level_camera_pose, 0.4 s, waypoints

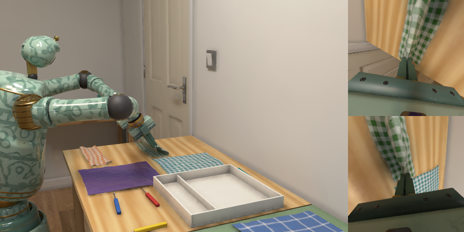R -94 466 1564, 51 83 22, 77 -55 33, 2. L -174 465 1758, 51 83 21, -76 55 -33, 2. Base. Camera 521, 0 21 98, 100 1 0
R477616641551583522577445533002 L457616690551583521424555467002 B500500500

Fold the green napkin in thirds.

R474622640562573528567432528003 L454622688563573527433569471004
